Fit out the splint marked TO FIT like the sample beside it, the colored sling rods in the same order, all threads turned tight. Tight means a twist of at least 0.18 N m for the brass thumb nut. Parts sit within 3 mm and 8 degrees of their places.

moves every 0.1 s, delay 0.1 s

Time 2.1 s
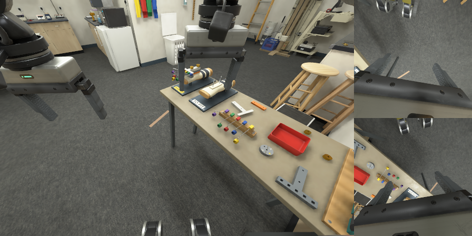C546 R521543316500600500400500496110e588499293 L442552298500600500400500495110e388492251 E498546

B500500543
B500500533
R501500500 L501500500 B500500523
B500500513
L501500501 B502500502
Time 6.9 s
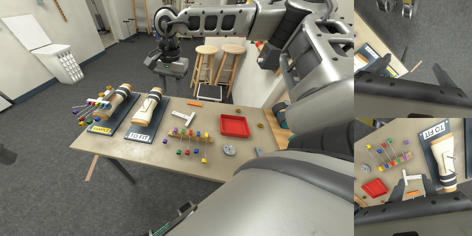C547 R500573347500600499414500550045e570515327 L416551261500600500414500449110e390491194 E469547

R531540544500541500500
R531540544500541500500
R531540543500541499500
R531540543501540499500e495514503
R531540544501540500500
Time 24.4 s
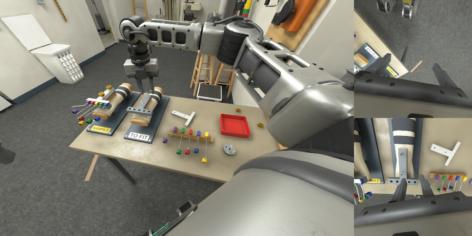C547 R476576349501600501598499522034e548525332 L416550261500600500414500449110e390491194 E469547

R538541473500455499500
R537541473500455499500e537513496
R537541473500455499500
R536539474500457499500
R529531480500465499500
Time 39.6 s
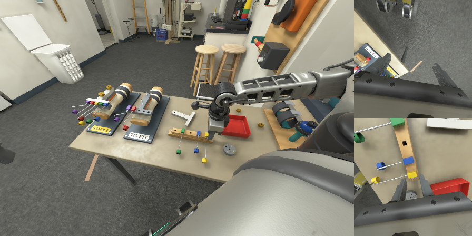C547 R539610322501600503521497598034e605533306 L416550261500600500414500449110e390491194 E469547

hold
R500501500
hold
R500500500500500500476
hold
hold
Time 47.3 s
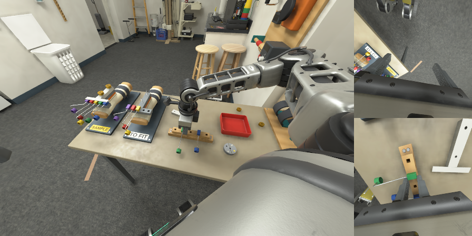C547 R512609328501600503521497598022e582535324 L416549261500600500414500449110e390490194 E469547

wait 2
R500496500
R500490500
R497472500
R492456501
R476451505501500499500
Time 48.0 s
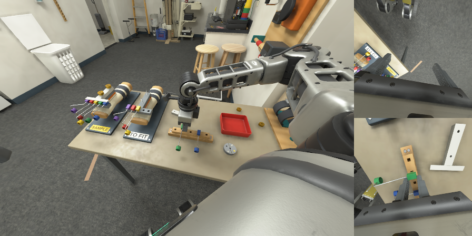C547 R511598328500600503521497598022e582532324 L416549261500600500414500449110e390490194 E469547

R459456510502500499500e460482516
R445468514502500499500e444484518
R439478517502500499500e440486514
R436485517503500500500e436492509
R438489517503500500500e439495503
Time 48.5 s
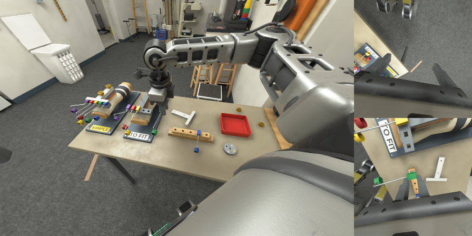C547 R483582335502600507521493598022e554524332 L416549261500600500414500449110e390490194 E469547

R453498513
R471507510502500500500
R487508506
hold
hold
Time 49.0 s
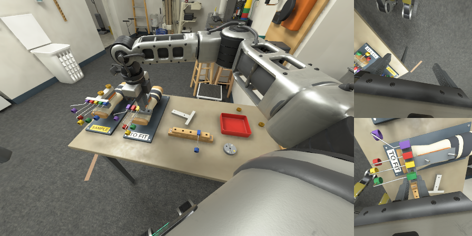C547 R468583340503600509521491597022e539525331 L416549261500600500414500449110e390490194 E469547

hold
hold
R500502501
R500504501500499501500
R500506501
R501507501
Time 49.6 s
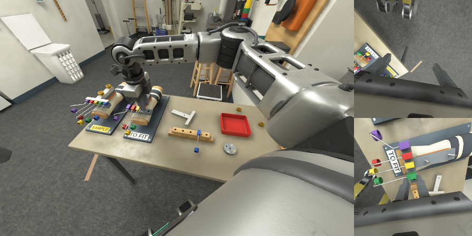C547 R468584340502600509520491597022e540526331 L416549261500600500414500449110e390490194 E469547

R501508501
R500509501
R500508501
R500505501
R500503500
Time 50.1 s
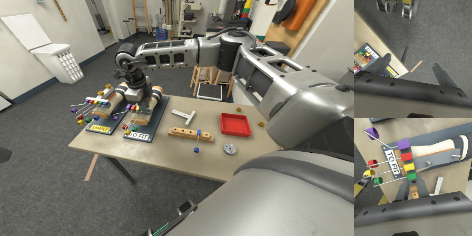C547 R469588340502600509520491598022e540528331 L416549261500600500414500449110e390490194 E469547

hold
hold
R500500500
R500500500500500500512
hold
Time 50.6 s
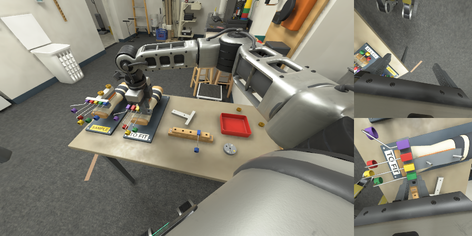C547 R469588340502600509520491597034e540528331 L416549261500600500414500449110e390490194 E469547

hold
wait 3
R500486499
R504475497
R525482491499500500500
R549499486498500500500
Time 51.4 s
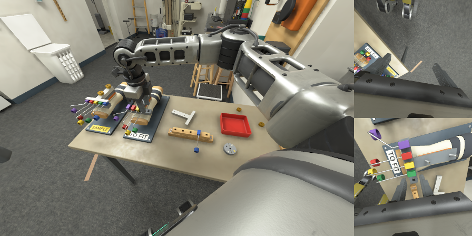C547 R470582339501600509520491597034e544525332 L416549261500600500414500449110e390490194 E469547

R562514484
R565524483498500500500
R566528482497500500500
R566529483
R567529484498500500500
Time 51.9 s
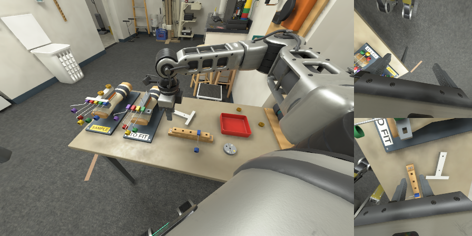C547 R503592331501600506520494598034e578530326 L416549261500600500414500449110e390490194 E469547

R563528485498501500500
R550522487498501500500
R535515490
R518507494
hold
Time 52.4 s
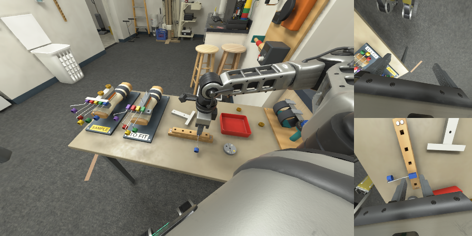C547 R529603324500600503521497598034e599533312 L416549261500600500414500449110e390490194 E469547

hold
hold
R500509501
R500517502
R500516502499499500500
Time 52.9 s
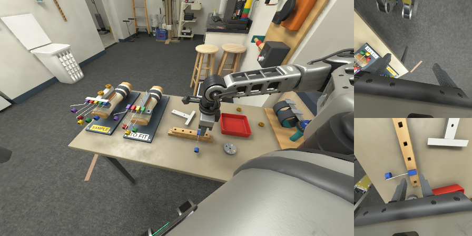C547 R530606324501600503521497598034e599534313 L416549261500600500414500449110e390490194 E469547

R500509501
R500504500500500500500
hold
hold
R500500500500500500476
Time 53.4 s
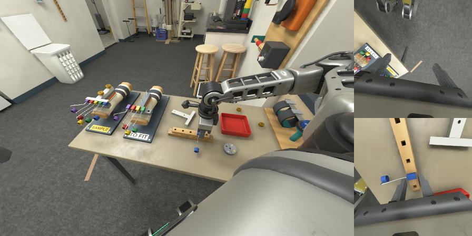C547 R530609324501600503521497598034e598534313 L416549261500600500414500449110e390490194 E469547

hold
hold
hold
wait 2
R500496500
R500490500
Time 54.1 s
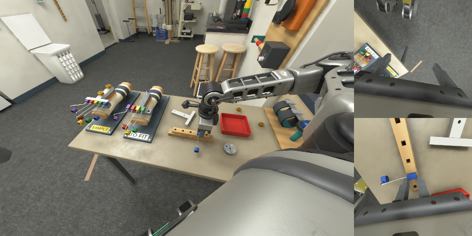C547 R530609324501600503521497598022e598534313 L416549261500600500414500449110e390490194 E469547

R499474500
R494461501e500489501
R476461506501500500500e482488516
R456469511502500499500e460490532
R444477514e446490535
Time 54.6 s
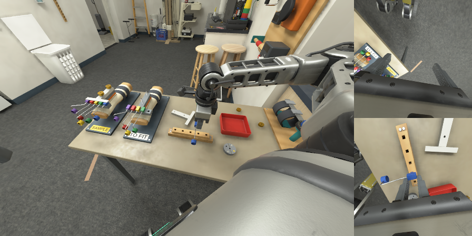C547 R520593327501600504521496598022e591530319 L416549261500600500414500449110e390490194 E469547

R439481515502500500500
R438484515502500500500
R438484515502500500500
R439484516502500500500
R442486515502500500500
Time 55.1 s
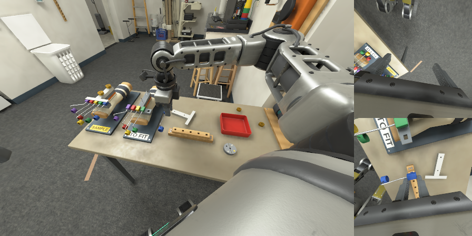C547 R488583335502600507521493598022e559525331 L416549261500600500414500449110e390490194 E469547

R455496512502500501500
R472505508502500501500
R488507505
hold
hold
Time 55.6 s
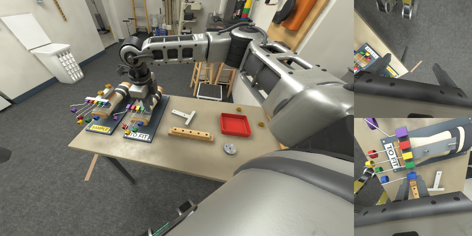C547 R474583339502600509521491597022e545525332 L416549261500600500414500449110e390490194 E469547

hold
hold
R500502500
R500503501
R500505501
R500507501
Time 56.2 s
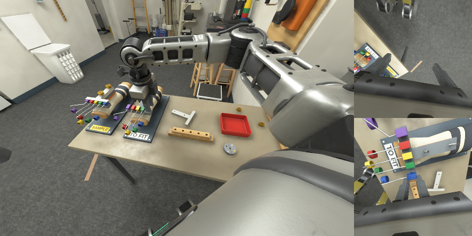C547 R474584339502600509521491597022e545526332 L416549261500600500414500449110e390490194 E469547

R500508501
R500508501500499500500
R501507501
R501506501
hold
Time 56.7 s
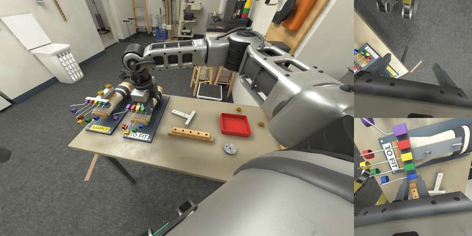C547 R474588339502600509520491598022e545528332 L416549261500600500414500449110e390490194 E469547

hold
hold
R500500500500500500512
hold
hold
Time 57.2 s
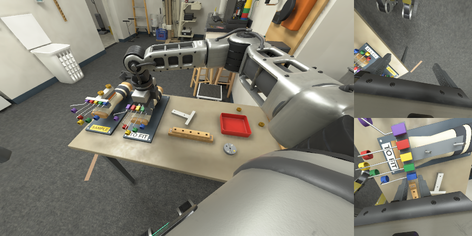C547 R474588339502600509520491598034e545528332 L416549261500600500414500449110e390490194 E469547

hold
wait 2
R501486499
R504475501499501500511
R520483512499504500500
R537502525498507500500
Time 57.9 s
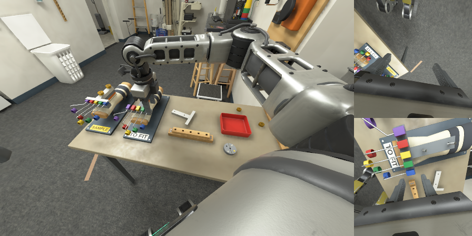C547 R478582341502600508522492597045e549525332 L416549261500600500414500449110e390490194 E469547

R545525532497510501500
R544541532496511501500e536516496
R543549532496511501500e529519495
R540548531497511501500e522519495
R533539525498509501500e515515496
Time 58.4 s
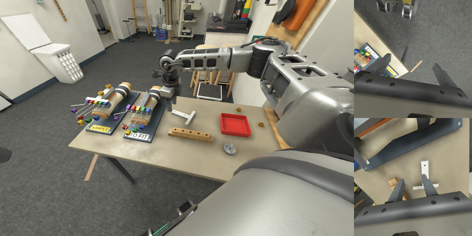C547 R501602358501600501541499591045e566534330 L416549261500600500414500449110e390490194 E469547

R523527517499506501500
R512513509
R503503503500501500500
hold
hold
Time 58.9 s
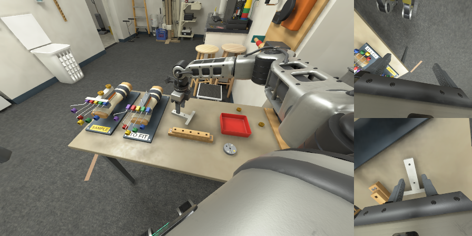C547 R507609363500600500546500589045e568536329 L416549261500600500414500449110e390490194 E469547

R500500500
hold
R500504499
R500512499
R500518499
R500519499
R500516499
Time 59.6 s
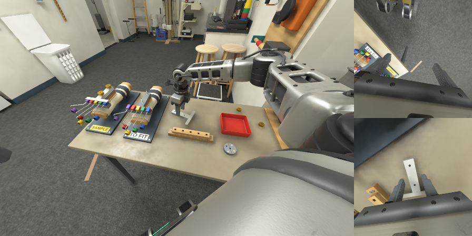C547 R507614362500600500546500589045e567539329 L416549261500600500414500449110e390490194 E469547

R500511500
R500506500
hold
hold
hold
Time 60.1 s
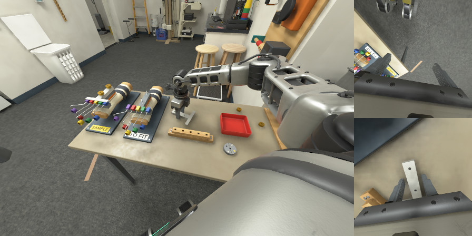C547 R507619362500600500546500589045e567541329 L416549261500600500414500449110e390490194 E469547

R500500500500500500467
hold
hold
hold
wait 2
R500488500
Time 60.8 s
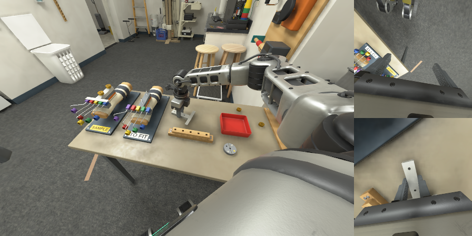C547 R507619362500600500546500589025e567541329 L416549261500600500414500449110e390490194 E469547

R498473500500503500500
R492457499500513500500
R485449497500525500500
R477448496500535500500
R470451495500541500500
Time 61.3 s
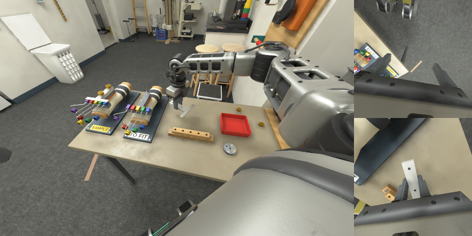C547 R501597361500600500572500569025e565533330 L416549261500600500414500449110e390490194 E469547

R466455493500543500500e473479505 Le500500499
R463457493500544500500
R461460493500544500500
R460465492500542500500
R469483493500532500500
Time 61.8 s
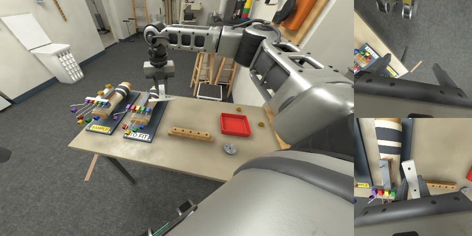C547 R481575357500600500600500497025e549523332 L416549261500600500414500449110e390490194 E469547

R479501496500519500500
R490507499500509500500
hold
hold
hold
hold
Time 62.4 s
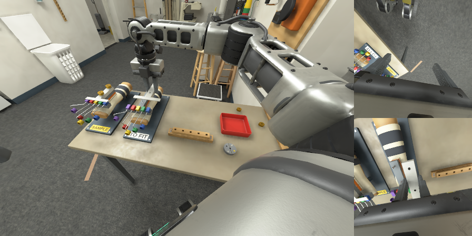C547 R476575356500600500598500479025e543523331 L416549261500600500414500449110e390490194 E469547

R484502504
R468504507
R468506506
R479506504500500501500
R491506503
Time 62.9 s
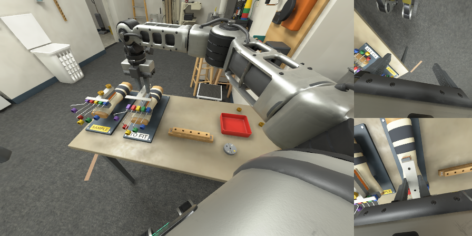C547 R465578359500600500598500479025e530524329 L416549261500600500414500449110e391490194 E469547

R497507501
R499509500
R500510500
R501514500
R501517500
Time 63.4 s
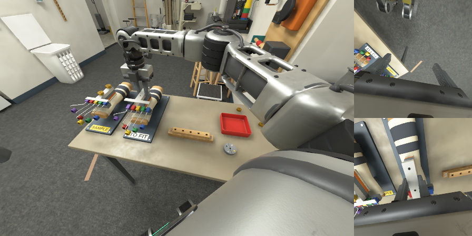C547 R464583359500600500598500479025e530527329 L416549261500600500414500449110e390490194 E469547

R500515500
R500511500
R500506500
hold
hold
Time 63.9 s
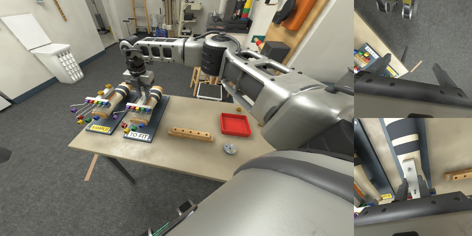C547 R464588359500600500598500479025e530529329 L416549261500600500414500449110e390490194 E469547

R500501500500500500515
hold
R500501500
hold
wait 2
R500487500
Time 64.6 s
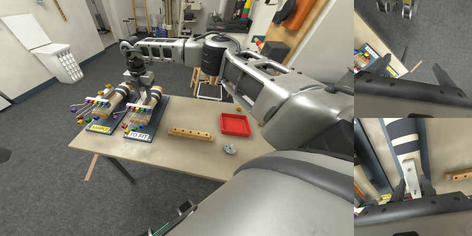C547 R464588359500600500598500479040e530529329 L416549261500600500414500449110e390490194 E469547

R503472500500499500500
R516460502500497500500
R533460504500494500500
R551478506500491500500
R563501507500488500500
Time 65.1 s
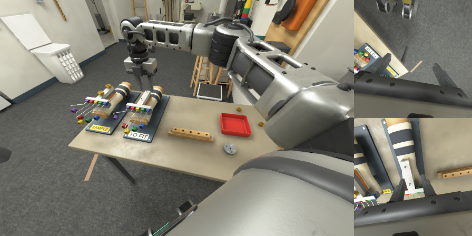C547 R473572360499600500599501486040e543522331 L416549261500600500414500449110e390490194 E469547

R568516507499486499500
R567521507499486499500
R566523507500486500500e557507489
R567522507500486500500
R567521507500486500500
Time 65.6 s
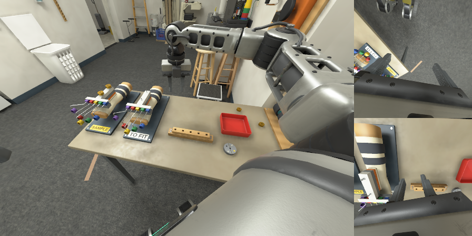C547 R509581364499600500599501511040e575526327 L416549261500600500414500449110e390490194 E469547

R566522507500486499500
R566523507500486499500
R566522508500486500500
R567522507500486500500
R566522507500486500500
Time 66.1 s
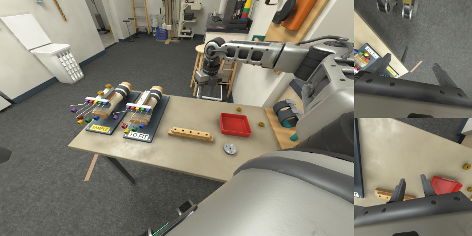C547 R544593368500600500593500536040e596531315 L416549261500600500414500449110e390490194 E469547

R566522507500486500500
R566521507500486499500
R566521507500486499500
R563521507500486500500
R551517506500489500500
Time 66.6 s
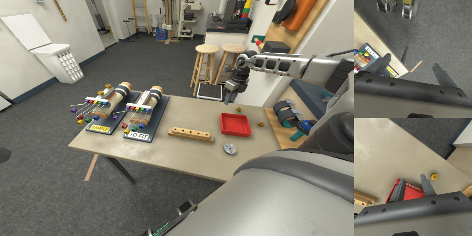C547 R579605371500600499582500558040e605532306 L416549261500600500414500449110e390490194 E469547

R536512504501492500500
R518506502
hold
R500500501500500499500
hold
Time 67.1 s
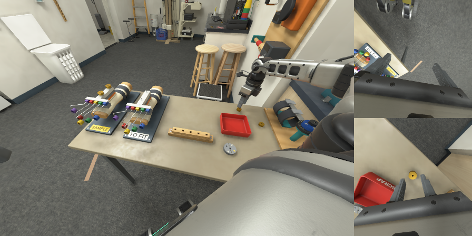C547 R592609373500600500576500565040e606533305 L416549261500600500414500449110e390490194 E469547

hold
R499503499500494500500
R499507499500489500500
R500509499500487500500
R500510499500487500500
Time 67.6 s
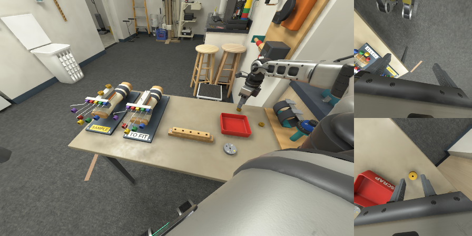C547 R592611373500600500568500573040e606533306 L416549261500600500414500449110e390490194 E469547

R500514499500491500500
R500517499500495500500
R500514500
R500508500
R500503500
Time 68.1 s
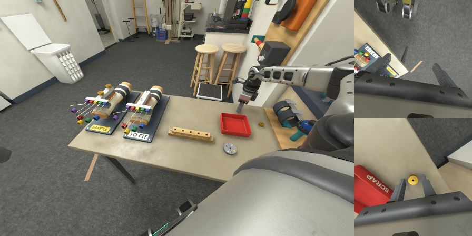C547 R592618372500600500559500581040e604535307 L416549261500600500414500449110e390490194 E469547

hold
R500500500
hold
R500500500500500500472
hold
hold
